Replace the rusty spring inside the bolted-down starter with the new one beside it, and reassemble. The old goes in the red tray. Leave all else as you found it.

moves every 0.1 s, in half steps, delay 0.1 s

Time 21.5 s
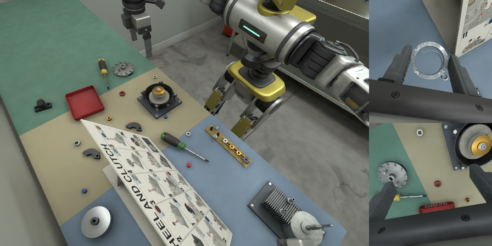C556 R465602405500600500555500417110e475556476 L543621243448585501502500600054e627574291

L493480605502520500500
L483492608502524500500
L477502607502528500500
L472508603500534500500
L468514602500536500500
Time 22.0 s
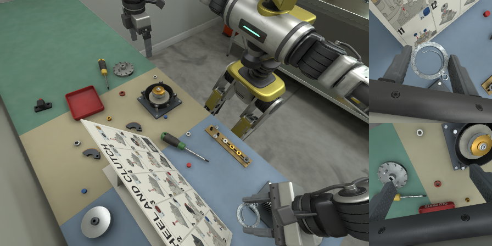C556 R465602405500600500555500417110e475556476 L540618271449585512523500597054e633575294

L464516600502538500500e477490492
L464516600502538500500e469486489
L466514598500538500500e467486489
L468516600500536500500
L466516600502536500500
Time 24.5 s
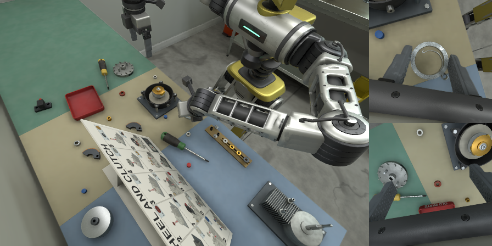C556 R465602405500600500555500417110e475556476 L511640357490585551598500520054e576574294

L498546500
L500528500
L502514498
L500504498
L500502500500500500513
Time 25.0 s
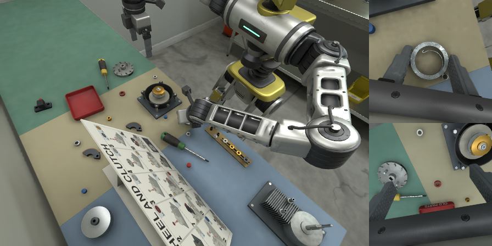C556 R465602405500600500555500417110e475556476 L511647357489585551598500520054e576578294

hold
L500500500
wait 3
L500490500
L498480500
L494466499496494498500e498468502
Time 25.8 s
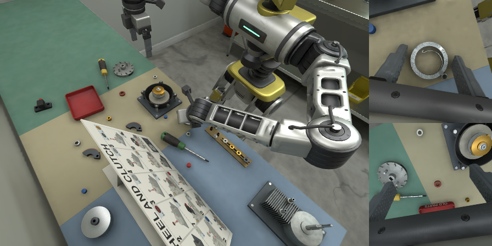C556 R465602405500600500555500417110e475556476 L511645357489585551598500520067e576577294

L490460497490490497500
L485460495483484496500
L481466492479478494496
L477468490477474492500
L475468493475474491500
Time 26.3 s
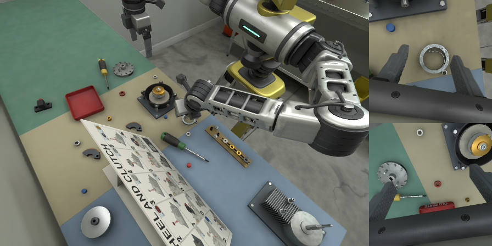C556 R465602405500600500555500417110e475556476 L507635356486592535593500536063e571564297

L475468493475474489500
L477468490477474488500
L479468490479474488500
L481468492478474486500
L481468494478476484500
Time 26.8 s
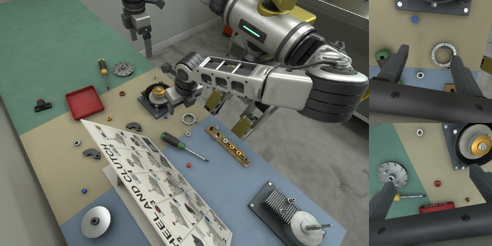C556 R465602405500600500555500417110e475556476 L501627353492599512582500558063e562552307

L481470494480478486495
L485478495487482489500
L492486497491488493500
L496492498496494496500
hold
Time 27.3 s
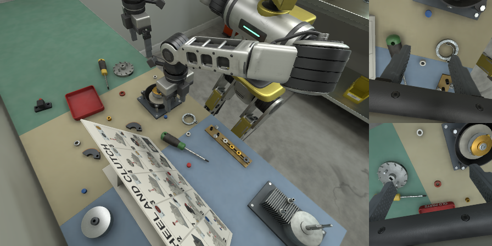C556 R465602405500600500555500417110e475556476 L497622352500600500573500569058e556548315

hold
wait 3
B499500505
B497500518
L502500498 B495500536
R502500498 B493500552
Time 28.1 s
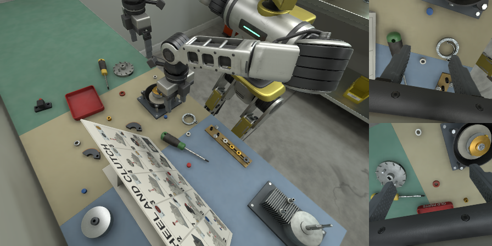C556 R466603401500600500558500419110e473556471 L500621350500600500570500571058e563548314

R502500496 B491499561
B491499563
B492500559
L500500500 B494500548
B496500531
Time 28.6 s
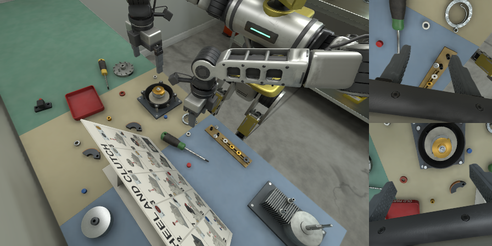C556 R475602378500600500574500433110e467556448 L520621336500600500553500585058e588548314

R498500502
R496500504 L496500502
R498500502
hold
hold
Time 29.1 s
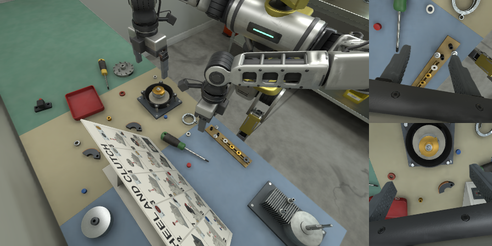C556 R477602375500600500577500436110e467556446 L523621334500600500550500586058e590548315

R496500504498500496494 L484506500
R491500511493500491479 L462512498
R486502520486500483500 L433520495500502500500
R482500524482500478483 L411526493500504500500
R479500528479500474500 L399532492500504500500
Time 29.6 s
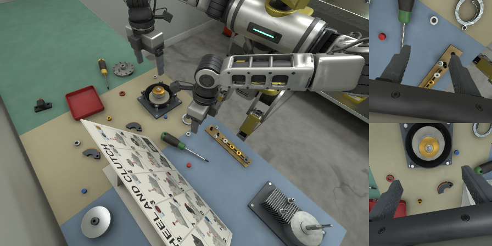C556 R475603378509599493576489436075e466560455 L513625333500600500551500586058e579554319

R475500531479500472483 L401532492
R475498531479500472500 L423524494498502500500
R477498533479500472485 L449514497
R479498530479500472500 L476506496
R481496528479500474494 L492502499500500502500
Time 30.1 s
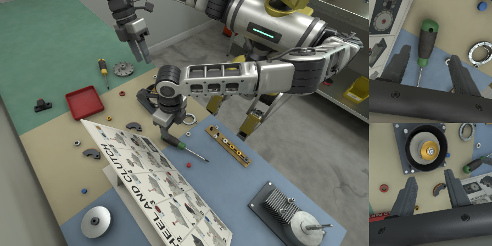C556 R469602386534591474569458442040e468569470 L493631332501600500553500585058e564565331

R484496520484500482500
R489498513491500489500 L500500500
R495500507497500494500
hold
R500500500500500500500
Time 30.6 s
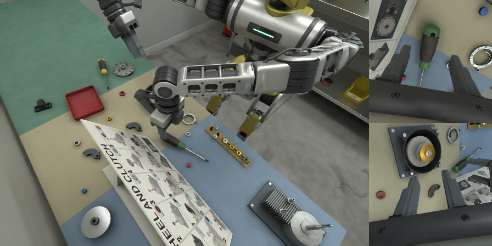C556 R466602390545582466563444446034e469572474 L493631332500600500553500585058e564565331

hold
L500502500500500500496
L502514496
L505528493500498500500
L507546493
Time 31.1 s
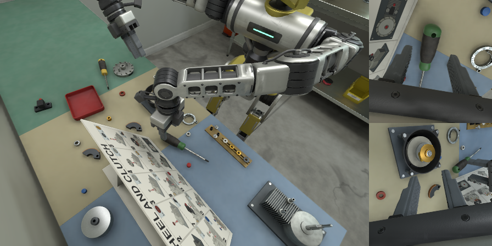C556 R466602390545582465563443447034e469572474 L493634331500600500552500585054e564567330

L507556493500496500496
L506558495
L502550498
L500534500
L500520502
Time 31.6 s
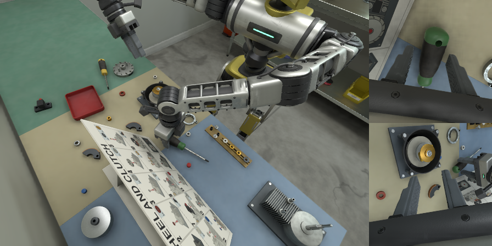C556 R466602390545583465563444447034e469572474 L494647330500600500551500586050e564573329

L500508500
hold
hold
L500500500500500500460
L500500500500500500460
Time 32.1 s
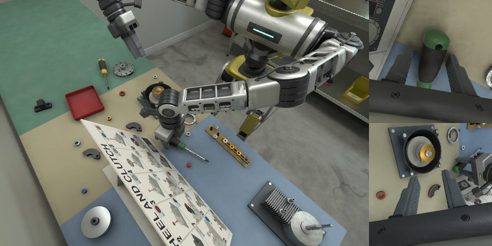C556 R466602390545583465563444447034e469572474 L494648330500600500551500586032e564574329

L500500500500500500468
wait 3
R500500500515528488500 L500486500
R500500500532556477500 L500468500
R502500500537570470500 L500444500
R502500500537570470500e502490502 L500424502
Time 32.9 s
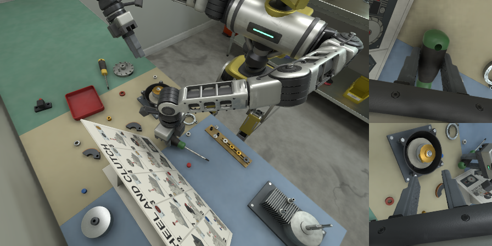C556 R466602390545583466540447425034e469572474 L494643330500600500551500586031e565570329

R500500500537570470500 L497416508502504504500
R500500500537570472500 L493418515507506511500
R500502500539570470500 L489424525512510519500e526456483
R500500500539570470500 L485428534517514524500
R500498500537570470500 L484432540521516526500
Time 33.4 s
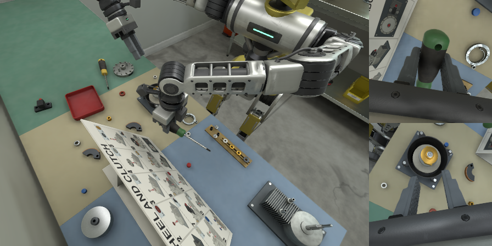C556 R466602390545582466472477407034e470570474 L492622334490599507556500583031e571559325

R500500500537570472500 L484434542523516528500
R500500500537570472500 L484436544523516528500
R500500500537570472500 L484436542523516528500
R500500500537570470500 L484438542523516526500
R500500500537570470500 L484442542525516526500
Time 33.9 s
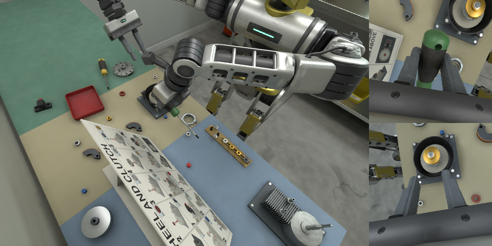C556 R466602390544583465420519443034e470570475 L488605346468590529568500574031e578558319

R500500500537570470500e502490502 L486448544527516525500
R500500500539568470500 L486454544527516523500
R500500500539568472500 L486458544527516523500
R500502500537570472500 L488464543526516521500
R500500500537570472500 L490466543528516521500
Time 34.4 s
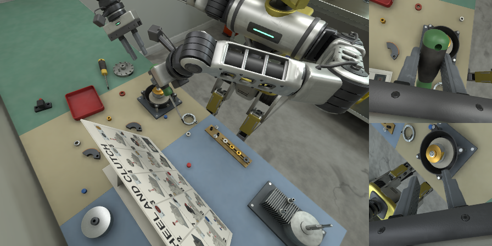C556 R466602390545583466415551511034e470569475 L484592357456571554578500563031e579564316

R500500500537570470500 L490468543528516521500
R500500500537570470500 L488472541530516521500
R500500500537570470500 L488476541530516519500
R500498500539570470500e502490500 L490478543530516517500
R500498500539570470500 L492480543530516517500
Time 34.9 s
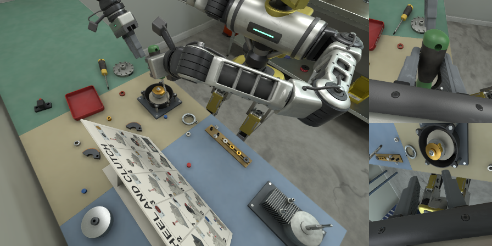C556 R466602390545582465458554573034e470568475 L482584368455545577586500551031e576576317

R500500500537570472500 L492482541532516517500
R500502500537570472500 L492486539532516515500
R500500500537568470500 L494492537531516513500
R500500500537568470500 L496498535529514513500
R500500500539570472500 L497510526521510510500
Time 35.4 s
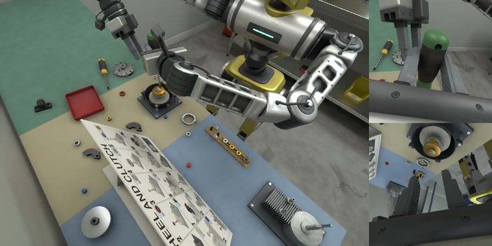C556 R466602390545582465525526593034e470567475 L480581379463515592593500537031e570590323

R500500500539570472500e502488500 L498522516513506505500
R500500500537570470500 L499524506506502501500
R500500500535566472500 L500520500
R500500502522542482500 L500512500
hold
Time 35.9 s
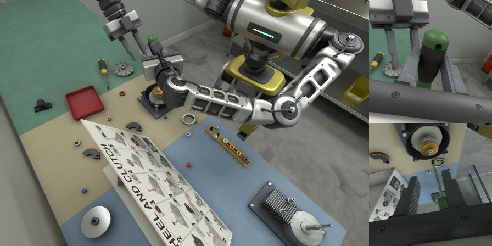C556 R466602390544583465577485563034e471565475 L479585382466505594594500534031e569596326

R500500500
hold
hold
L500504500
L502510500
L502516500
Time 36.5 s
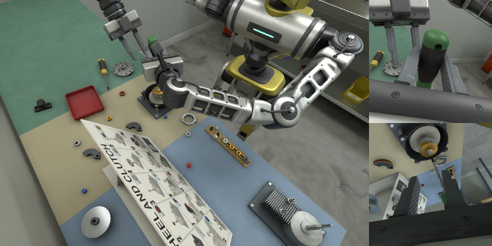C556 R466602390545582465578483561034e471565475 L480587382466506594594500534031e569596326

L502518500
L500518500
L500514500
L500510500
L500510500
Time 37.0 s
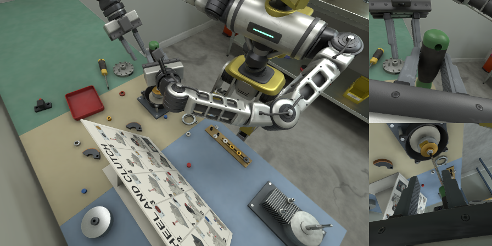C556 R466602390545582465578483561034e471565475 L480590382466505594594501534031e569598326

L498510500500494500500
L498510500500486498500e520506480
L496510500500478498500
L496510500498474498500
L496510500498472498500
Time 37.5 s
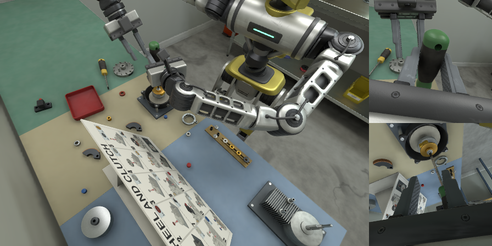C556 R466602390545582465578483561034e471565475 L479590382453505588588501547031e575600321

L498508498500470498500
L498508498500470498500
L496508498500470498500
L496508498500470498500
L498508498500470498500
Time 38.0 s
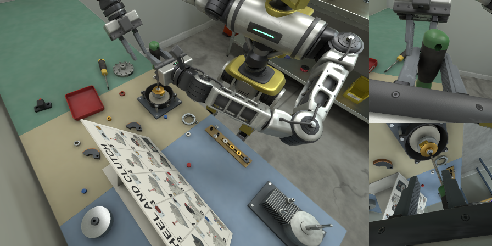C556 R466602390545582465578483561034e471565475 L479590381429505570570500571031e583598314

L498508500498472498500
L498508500498472498500
L498508500500472498500
L498508498500470498500
L498508498500470496500
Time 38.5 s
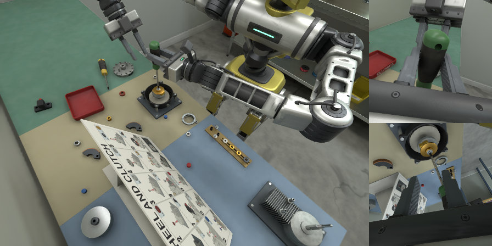C556 R466602390545582465578483561034e471565475 L478590381415504552552501585031e583575311

L498508496500470496500
L498508496502476496500
L500508496500480496500
L500502498
L502496498
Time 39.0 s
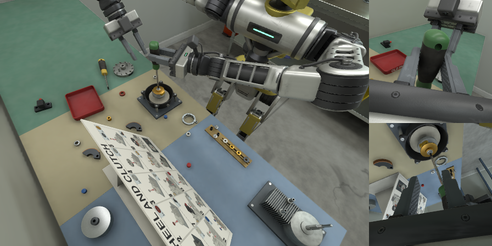C556 R466602391545582465578483561034e471565475 L478590380406505534535501594031e579560317

L502486498
L502476500500498498500
L500476500
L500484500
hold
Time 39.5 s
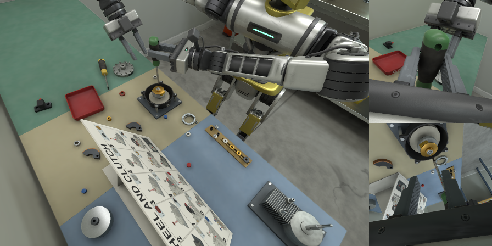C556 R466602390545582465578483561034e471565475 L478586380406506534534500594031e580555318

L500496500
hold
hold
L504494498
L509486491
L523480473
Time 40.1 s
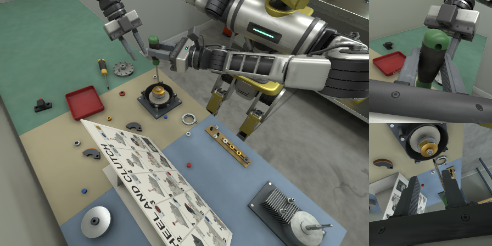C556 R466602390545582465578483561034e471565475 L478585380406506534534500594031e581554318

L539482454
L556488436
R502500500502500502500 L565492425
R504506498504500504500 L568496421
R509512493507500507500 L570496420
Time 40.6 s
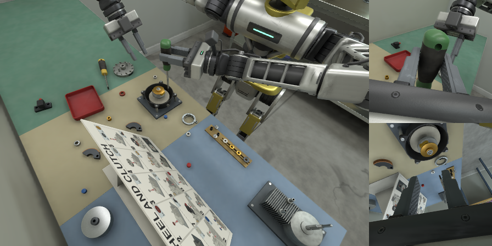C556 R466602390544583466578483560034e471565475 L492581365406506534534500594031e602556306

R517522486512502515500 L570496420
R522530482516502522497 L570496420
R526536479519502526500 L568494421
R528538479521502526500 L568494421
R530538479521502526500 L568496423
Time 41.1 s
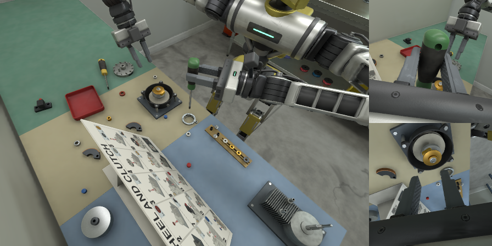C556 R471609386528593477581489557031e469560468 L510580343406506534534500594031e632570301

R530538479521502526500 L570498420
R528538479523502528500 L570496418
R526536479521502526500 L568496421
R522536482516502520500 L566494423
R515536488511502513496 L561494429
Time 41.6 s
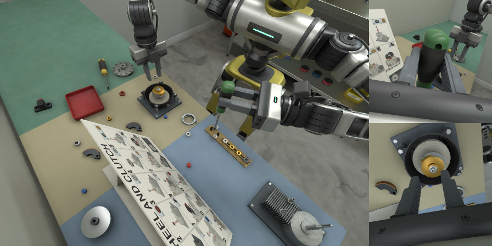C556 R479619380505600496584498555031e469552452 L529579322406506534534500594031e654586306

R508528495507500507500 L545494447
R504518498 L529496467
R500508500 L512498485
hold
L500500500
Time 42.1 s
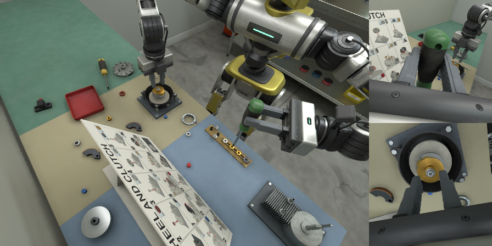C556 R480624379500600500584500554027e468552448 L538578312406506534534500594031e659587309

hold
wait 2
R500504500
R500510500500502500500
R500518500
R500522500500502500491
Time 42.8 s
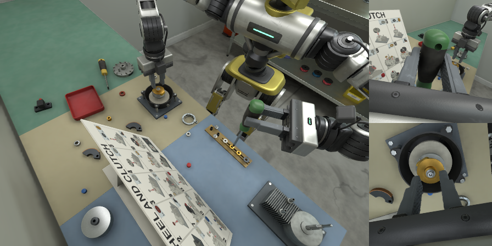C556 R480626379500600500584500554027e468552448 L538578312406506534534500594031e659587309

R500520500500502500500
R500514500500502500500
hold
hold
hold
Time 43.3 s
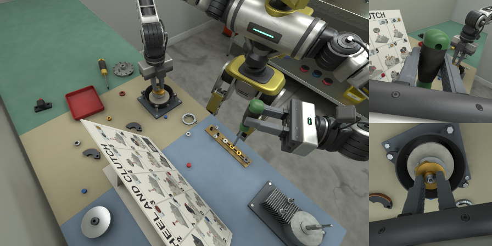C556 R480630379500600500585500553018e468554447 L538578312406506534534500594031e659587309

R500500500500500500482
hold
hold
hold
R500500500500476500500
R500500500500434500500
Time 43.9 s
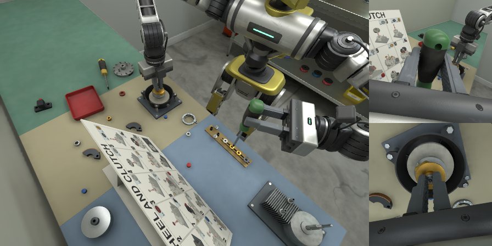C556 R480630379500600500584500554009e468554447 L538578312406506534534500594031e659587309

R500500500500402500500
R500500500500390500500
R500500500500388500500
R500500500500388500500e498508500
R500500500500388500500
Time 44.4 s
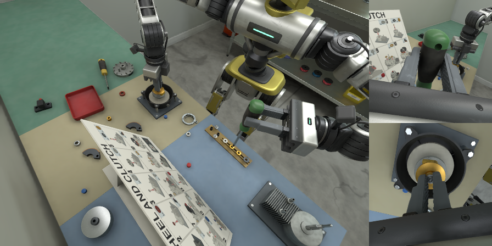C556 R480629379500600500509500600009e467557448 L538578312406506534534500594031e659587309

R500500500500388500500
R500500500500388500500e498506502
R500500500500390500500
R500500500500390500500
R500500500500388500500
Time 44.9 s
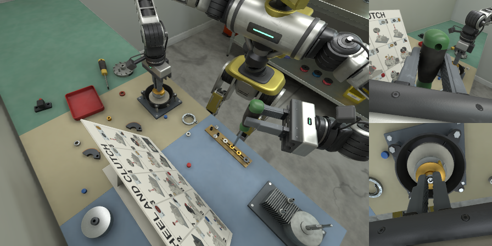C556 R480629379500600500420500560009e466560448 L538578312406506534534500594031e659587309

R500500500500388498500e498504502
R500500502500388498500
R500500502500388500500
R500500502500388500500
R500500500500388500500e500504498
